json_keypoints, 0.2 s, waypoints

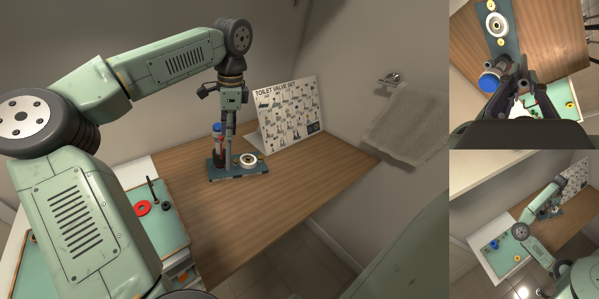R 592 -282 1046, 0 1 -100, -88 48 1, 16. Base. Camera 228 -44 1343, 65 -40 -64, -52 -85 0
{"arm": {"points": [592.0, -283.4, 1165.6, 607.4, -291.0, 1045.5, 575.9, -273.8, 1045.7]}, "base": [0.0, 0.0, 0.000]}

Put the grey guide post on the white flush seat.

{"arm": {"points": [601.6, -338.6, 1160.6, 616.9, -344.4, 1040.6, 587.2, -331.8, 1040.5]}}
